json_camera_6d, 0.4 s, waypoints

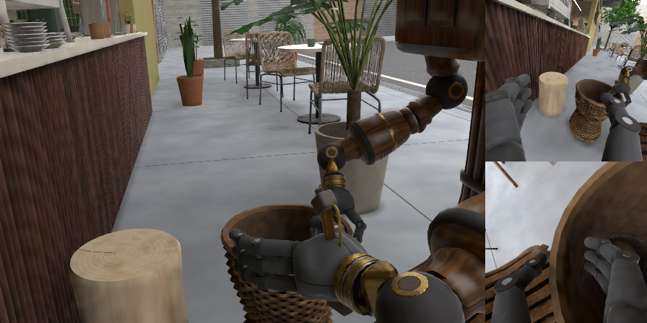R 234 207 1068, 1 93 -37, -84 20 50, 60, tips 0 -40 145, 23 37 147, 0 37 147, -23 37 147. L 54 105 609, -46 -15 87, 88 -24 42, 113, tips 0 67 145, 23 -64 147, 0 -64 147, -23 -64 147. Camera 988, -5 -95 -30
{"right": {"position": [0.234, 0.207, 1.068], "rotation": [-0.535, -0.310, -0.786, -0.845, 0.202, 0.496], "gripper": 0.060, "thumb": [0.000, -0.040, 0.145], "index": [0.023, 0.037, 0.147], "middle": [0.000, 0.037, 0.147], "ring": [-0.023, 0.037, 0.147]}, "left": {"position": [0.054, 0.105, 0.609], "rotation": [-0.143, -0.960, -0.243, 0.877, -0.236, 0.419], "gripper": 0.113, "thumb": [0.000, 0.067, 0.145], "index": [0.023, -0.064, 0.147], "middle": [0.000, -0.064, 0.147], "ring": [-0.023, -0.064, 0.147]}}

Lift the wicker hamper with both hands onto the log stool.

{"right": {"position": [0.241, 0.132, 1.076], "rotation": [-0.618, -0.333, -0.712, -0.782, 0.173, 0.598], "gripper": 0.062, "thumb": [0.000, -0.040, 0.145], "index": [0.023, 0.039, 0.147], "middle": [0.000, 0.039, 0.147], "ring": [-0.023, 0.039, 0.147]}, "left": {"position": [0.065, 0.111, 0.689], "rotation": [-0.248, -0.949, -0.193, 0.841, -0.310, 0.444], "gripper": 0.087, "thumb": [0.000, 0.056, 0.145], "index": [0.023, -0.047, 0.147], "middle": [0.000, -0.047, 0.147], "ring": [-0.023, -0.047, 0.147]}}
